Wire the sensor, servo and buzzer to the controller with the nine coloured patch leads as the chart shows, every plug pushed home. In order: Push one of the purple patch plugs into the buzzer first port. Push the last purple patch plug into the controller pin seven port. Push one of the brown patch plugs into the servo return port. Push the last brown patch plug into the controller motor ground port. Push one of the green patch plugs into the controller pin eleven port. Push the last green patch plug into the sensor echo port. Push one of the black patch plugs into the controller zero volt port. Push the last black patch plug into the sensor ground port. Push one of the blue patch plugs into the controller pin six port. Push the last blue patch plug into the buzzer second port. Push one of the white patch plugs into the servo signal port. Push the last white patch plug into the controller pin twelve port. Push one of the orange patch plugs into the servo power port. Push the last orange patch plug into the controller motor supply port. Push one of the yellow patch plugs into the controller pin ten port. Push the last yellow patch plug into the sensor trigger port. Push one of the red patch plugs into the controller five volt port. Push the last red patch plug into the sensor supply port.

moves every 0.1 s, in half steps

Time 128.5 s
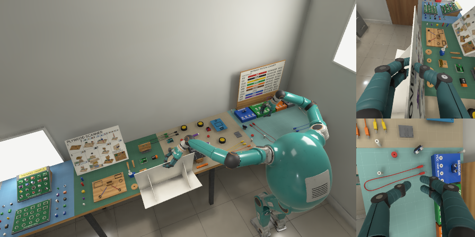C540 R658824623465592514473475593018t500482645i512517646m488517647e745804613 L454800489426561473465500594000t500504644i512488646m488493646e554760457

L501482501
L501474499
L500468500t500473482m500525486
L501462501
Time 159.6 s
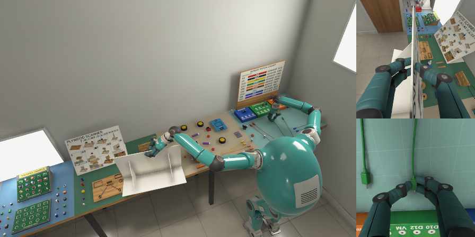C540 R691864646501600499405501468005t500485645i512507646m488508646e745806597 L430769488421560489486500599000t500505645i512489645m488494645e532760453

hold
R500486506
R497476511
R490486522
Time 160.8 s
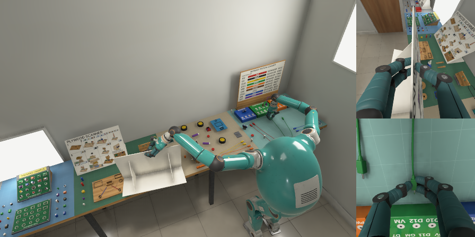C540 R689864652501600499405501468005t500485645i512508646m488508646e741807599 L430769488421560489486500599000t500505645i512489645m488494645e532760453

Rt500499500i500499500m500499500
Rt500498500i500501500m500501500
Rt500498500i500503500m500503500
Rt500498499i500504499m500504499
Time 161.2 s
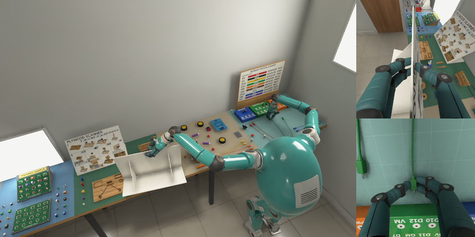C540 R689864652501600499405501468011t500482645i512510647m488510647e741807599 L430769488421560489486500599000t500505645i512489645m488494645e532760453

Rt500493500i500512500m500512500
Rt500492500m500511500
Rt500496500
Rt500501500
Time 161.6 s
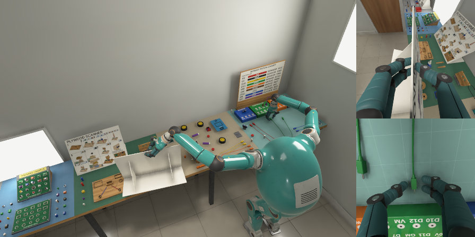C540 R689864652501600499405501468028t500476645i512520647m488521647e741807599 L430769488421560489486500599000t500505645i512489645m488494645e532760453

Ri500501500m500501500
hold
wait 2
R500498500
R500490500501504501500
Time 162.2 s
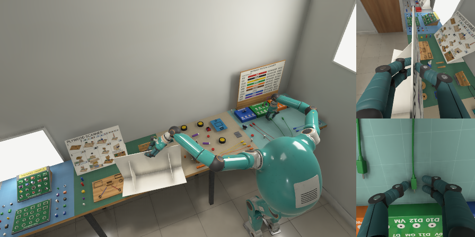C540 R689863652501600499405501468026t500478645i512521647m488521647e741807599 L430769488421560489486500599000t500505645i512489645m488494645e532760453

R501474499504512502500
R501464499511530503500
R500464497518550508500
R500474494522564512500
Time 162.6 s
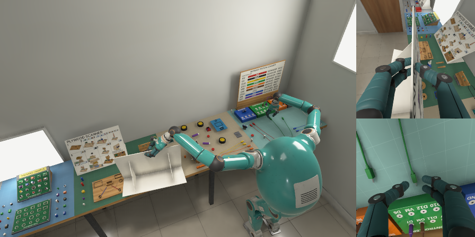C540 R689857652499600507401500489026t500478645i512521647m488521647e745804597 L430769488421560489486500599000t500505645i512489645m488494645e532760453

R500478494523576517500
R500484494523580522500e537484475
R499488496523580528500
R499492496524578532500
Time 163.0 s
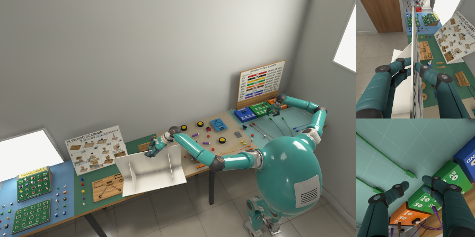C540 R689853651493595531416478549026t500478645i512521647m488521647e753802592 L430769488421560489486500599000t500505645i512489645m488494645e532759453

R499500493522578537500
R500498494521578541500
R500500494519576545500
R499502496519570550500
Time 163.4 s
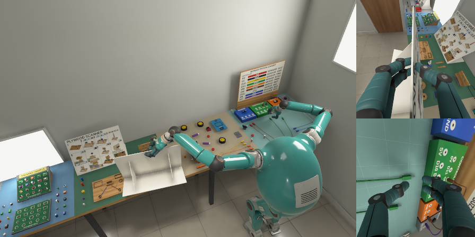C540 R688852651488585551466448578026t500478645i512521647m488521647e760802586 L430769488421560489486500599000t500505645i512489645m488494645e532759453

R499504496517568555500
R500504494516566556500e522510477
R500504494515564559500
R499504496515562564500
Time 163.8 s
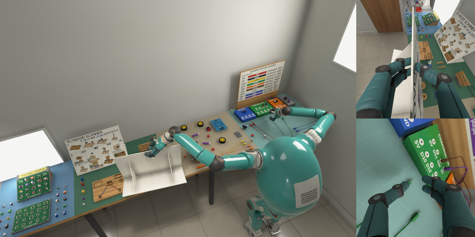C540 R688853650484571569529437572026t500478645i512521647m488521647e765805580 L430769488421561489486500599000t500505645i512489645m488494645e532760453

R500506497514556569500
R500506497512548564500
R500506497510542559500
R500504497508532547500
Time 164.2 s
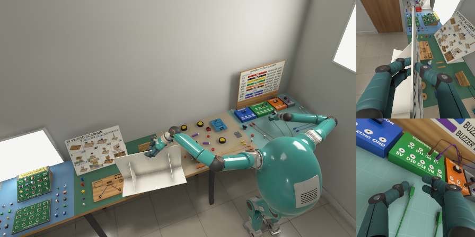C540 R688854650480556581575456549026t500478645i512521647m488521647e768815575 L430769488421560489486500599000t500505645i512489645m488494645e532760453

R501506499507522534500
R500504500505512520500e502522490
R500502500502504509500
hold
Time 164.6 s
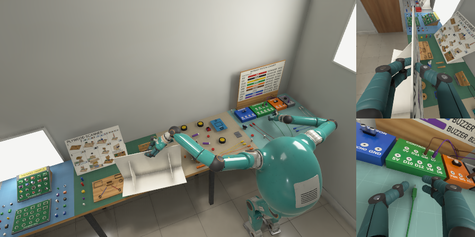C540 R688854650480551584584465542026t500478645i512521647m488521647e769821573 L430769488421560489486500599000t500505645i512489645m488494645e532760453

hold
hold
R504512502500502500500i500499500m500499500
R507524502t500508498i500493498m500492498
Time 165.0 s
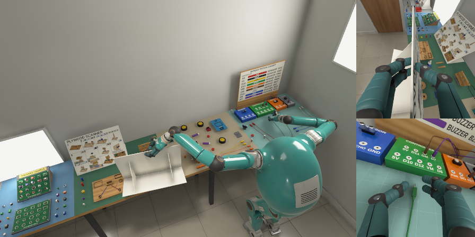C540 R688856650480551584584465541026t500478645i512521647m488521647e769821572 L430769488421560489486500599000t500505645i512489645m488494645e532760453

R508532503499502499500t500502501i500496500m500496500
R508532503499504499500t500508498i500493498m500493498
R506528500t500518493i500485495m500485495
R503522500t500504499i500497499m500497499
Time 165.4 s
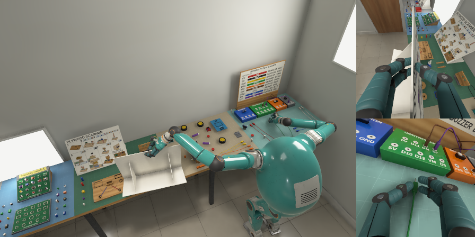C540 R690862650482551584585465540001t500491641i512510644m488510644e768826571 L430769488421560489486500599000t500505645i512489645m488494645e532760453

R503516500t500495503i500504502m500504502
R501514499t500489505m500509504 Lt500474483i500520490m500528481
Rt500492503m500508502
Rm500503501
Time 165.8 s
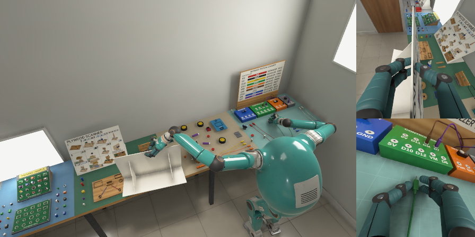C540 R690864650482551584585465540016t500484645i512516647m488518647e768828570 L430769488421560489486500599000t500505645i512489645m488494645e532760453

hold
Rt500496501m500499500
Rt500502501i500496500m500495500
Rt500504501i500495500m500494500
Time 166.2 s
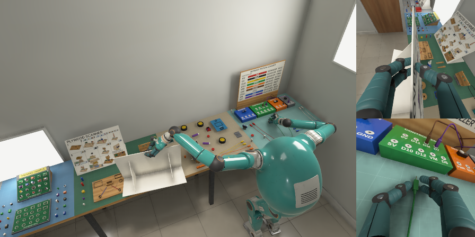C540 R690864650482551584585465540014t500484645i512515647m488516647e768827570 L430769488421560489486500599000t500505645i512489645m488494645e532760453

Ri500495500m500494500
Rt500505500i500495500m500494499
Rt500506500i500495500m500493500
Rt500501500i500495500m500498500
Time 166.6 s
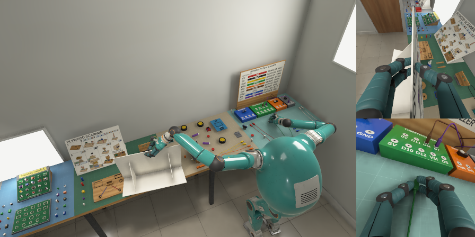C540 R690864650482551584585465540006t500488646i512510647m488512647e768828570 L430769488421560489486500599000t500505645i512489645m488494645e532760453

Ri500495500m500499499
Rt500508496i500496498m500492496
Rt500522489i500487493m500483492
Rt500532481i500480488m500474487
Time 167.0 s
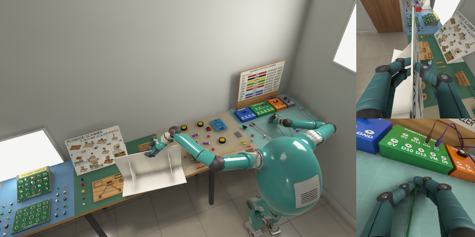C540 R690864650482551584585465540000t500491645i512504645m488512647e768828570 L430769488421560489486500599000t500505645i512489645m488494645e532760453

R501496501t500532479i500480488m500470484
R508478503t500529481m500468483e508472503
R519460507502496493500t500523486i500490494m500471485
R539450513504480472500t500517491i500494497m500475488
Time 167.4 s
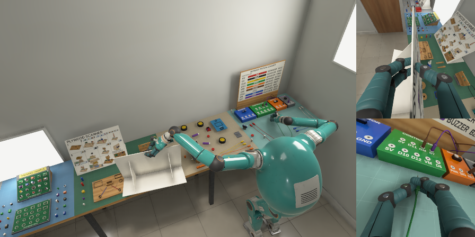C540 R692860651482551584584463540000t500494644i512498642m488513648e770822571 L430769488421560489486500599000t500505645i512489645m488494645e532760453

R556448520507466448500t500511494i500499499m500479491
R563452524510456431500t500512494i500498499
R560460527511450425500t500511494i500498499m500480491
R555466528512448424500t500514493i500496498m500479491
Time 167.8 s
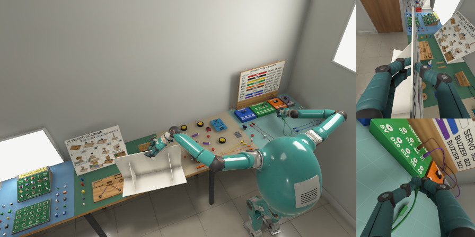C540 R706848657481555581534426558000t500493645i512499643m488513648e774795568 L430769488421560489486500599000t500505645i512489645m488494645e532760453

R552470528512446424500t500517491i500494497m500477489
R548474529512446427500t500520489i500492495m500474487
R545476529512446427500t500524485i500488493m500471484
R541482528512448433500t500527483i500486492m500468483
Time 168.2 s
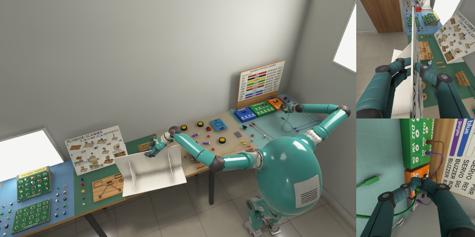C540 R716843663480559578467421551000t500494644i512498642m488513648e773782565 L430769488421560489486500599000t500505645i512489645m488494645e532760453

R540484526512450435500t500527482i500486492m500467482
R537490526510450440500m500467481
R534490526510450440500t500529480m500469484
R531494526510450440500
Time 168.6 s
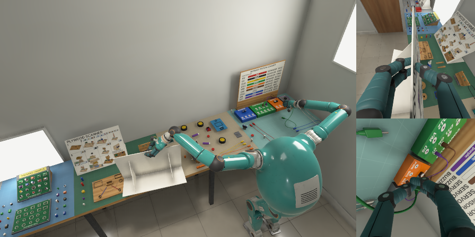C540 R724840668480563575421444525000t500495644i512497641m488513648e773780564 L430769488421560489486500599000t500505645i512489645m488494645e532760453

R528498525510450442500
R528498525510450445500
R528498525508450447500
R524500527507450445500
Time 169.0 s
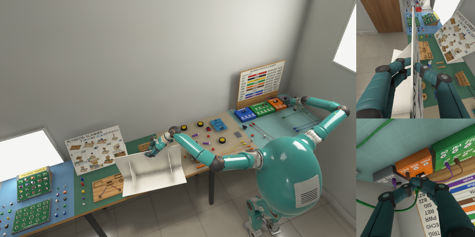C540 R730840673479567571403480489000t500495643i512497641m488514648e773783566 L430769488421560489486500599000t500505645i512489645m488494645e532760453

R523500528507446445500
R504498529501442448500
R480498526494442452500
R438498503486460467500
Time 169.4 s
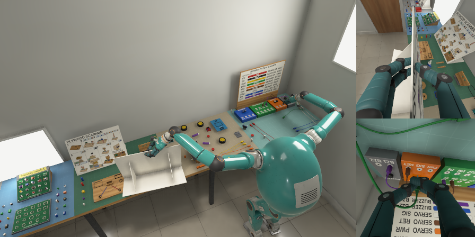C540 R728840679477577560414513451000t500495643i512497641m488514648e770792573 L430769488421560489486500599000t500505645i512489645m488494645e532760453

R399498475482482486500
R382498462485494495500t500526482i500489493m500469484
R382498459490498498500t500521487i500493496m500474488e468514537
R379500464492498500500t500516492i500497499m500478491
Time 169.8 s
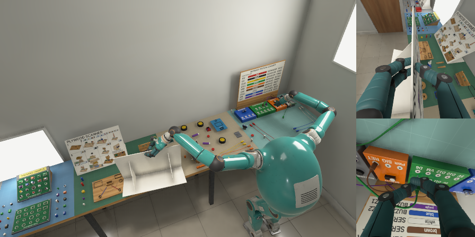C540 R703840671477583551417511445000t500495643i512498642m488514648e764797582 L430769488421560489486500599000t500505645i512489645m488494645e532760453

R378500476t500512494i500499500m500482492
R385500510i500499500
R400502547m500482492
R427512571
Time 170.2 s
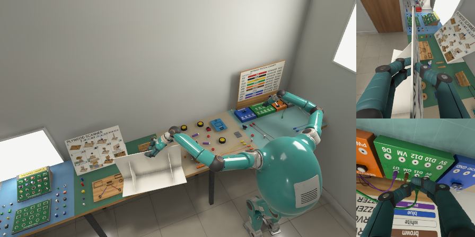C540 R679841675477584549417510445000t500494644i512499643m488514648e749804595 L430769488421560489486500599000t500505645i512489645m488494645e532760453

R458524576t500515492i500497498m500481492
R480532556t500518490i500494497m500478490
R493536531t500521488i500492496m500475489
R501524513i500492496
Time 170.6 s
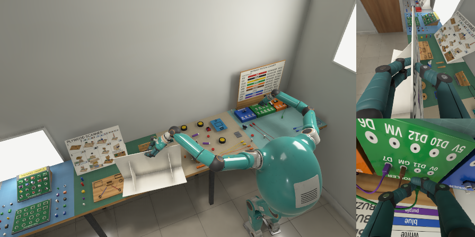C540 R675847686477584549417510444000t500495644i512498642m488514648e736809601 L430769488421560489486500599000t500505645i512489645m488494645e532760453

R503510503t500515492i500497499m500480492
Rt500512493i500499499m500481492
hold
hold
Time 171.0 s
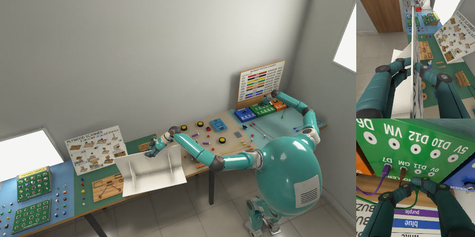C540 R675848686477584549417510445000t500494644i512499642m488514649e736810601 L430769488421560489486500599000t500505645i512489645m488494645e532760453

R503506500501500501500
R503512500503500503500
R503514500503500503500
R500512500503500503500
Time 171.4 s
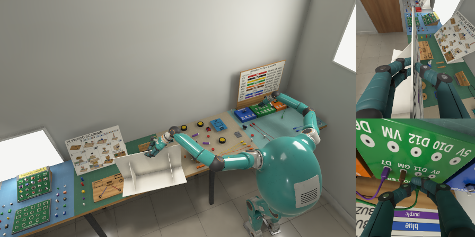C540 R675850686476583551417509445000t500495644i512499642m488514649e738811600 L430769488421560489486500599000t500505645i512489645m488494645e532760453

R500512500
R500510500
R500508500
R501508501
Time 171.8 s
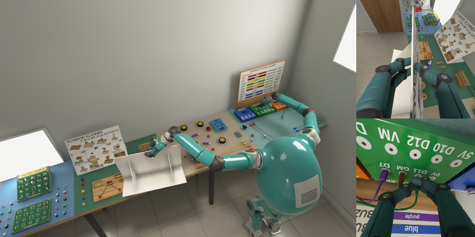C540 R675851686475582551417509445000t500495644i512499642m488514648e738812600 L430769488421560489486500599000t500505645i512489645m488494645e532760453

Rt500514493i500496499m500480492
Rt500517490i500494497m500478490
Rt500520488i500492496m500475489
Rt500523486i500490495m500473487
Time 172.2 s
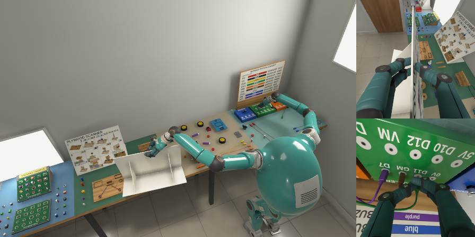C540 R675852686475582551417509445000t500495644i512498642m488514648e738812600 L430769488421560489486500599000t500505645i512489645m488494645e532760453

R501506499t500527482i500487492m500469484
R501512499t500528481i500486492m500468483
R501520501
R501526501t500527481m500467483
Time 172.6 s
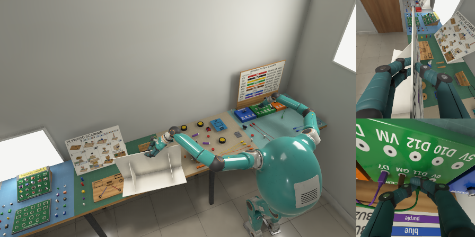C540 R675853686475582552417509445000t500496643i512497641m488515648e738813599 L430769488421560489486500599000t500505645i512489645m488494645e532760453

R503528500
R503534500
R504538502
R501532501t500525483m500466482
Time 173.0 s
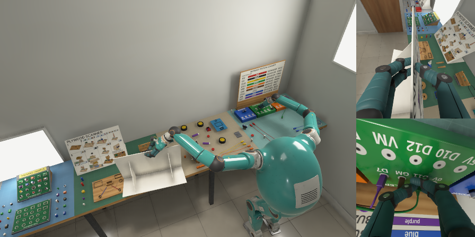C540 R675855686474581552417509445000t500497642i512497641m488515649e738814599 L430769488421560489486500599000t500505645i512489645m488494645e532760453

hold
hold
hold
hold
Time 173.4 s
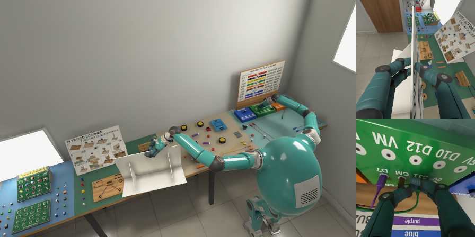C540 R675855686474581552417509445000t500497642i512497641m488515649e738814599 L430769488421561489486500599000t500505645i512489645m488494645e532760453

hold
R501522499
R501514499
hold
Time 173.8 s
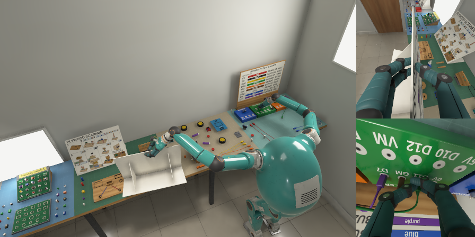C540 R675855686474582552417509445000t500497642i512497641m488515649e738814599 L430769488421560489486500599000t500505645i512489645m488494645e532760453

R501514499
hold
hold
R501510499t500521487i500490494m500473487
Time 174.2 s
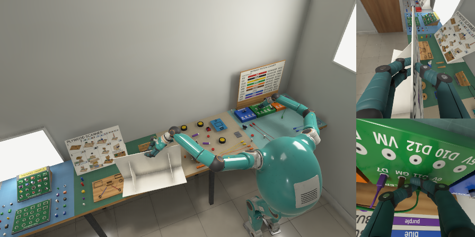C540 R675855686475582552417509445000t500497642i512497641m488515649e738814599 L430769488421560489486500599000t500505645i512489645m488494645e532760453

R501504499t500508496i500496498m500489496
R501502499t500499500i500501500m500501500
R501500499t500498500i500502500m500502500
Rt500498500i500503500m500503500
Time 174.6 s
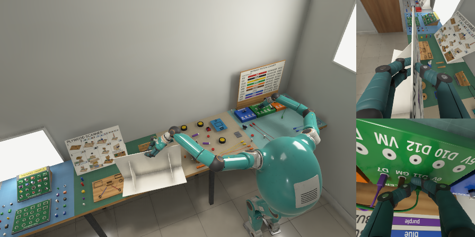C540 R676855686475582551417509445000t500494643i512499642m488518649e738814599 L430769488421560489486500599000t500505645i512489645m488494645e532760453

R501496499t500497499i500504500m500503499
R506478492t500492501i500512503m500503498
R511460479500498503500t500491502i500514505m500501498e525476491
R523450457495490513500t500491503i500514505m500499498e552468477
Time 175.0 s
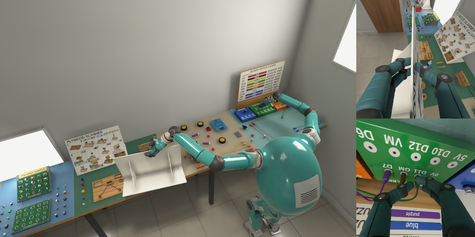C540 R677848683473582550418507444011t500487644i512510644m488520647e741811598 L430769488421560489486500599000t500505645i512489645m488494645e532760453

R534454434486478523500i500509503m500497499e573478461
R541472411470470538500e576506450
R540486399456468550500t500498500e566522448
R534494404439488549500e544516463
